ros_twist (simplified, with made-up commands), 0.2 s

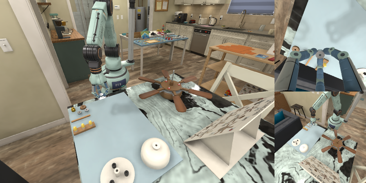R 395 -252 132, 1 -1 -100, 100 3 1, 20, tips 0 -19 146, 16 9 147, -16 9 146. Base. Camera 1032 -369 574, -71 42 -57, 51 86 0

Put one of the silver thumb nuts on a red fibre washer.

twist: {linear: {x: 0.056, y: 0.260, z: 0.071}, angular: {x: -0.01, y: 0.02, z: 1.32}}
gripper: {position: 0.006}
thumb: {thumb_x: 0.000, thumb_y: 0.000, thumb_z: 0.000}
index: {index_x: 0.000, index_y: 0.000, index_z: 0.000}
middle: {middle_x: 0.000, middle_y: 0.000, middle_z: 0.000}
cmd_vel: {linear: {x: 0.000, y: 0.000}, angular: {z: 0.00}}
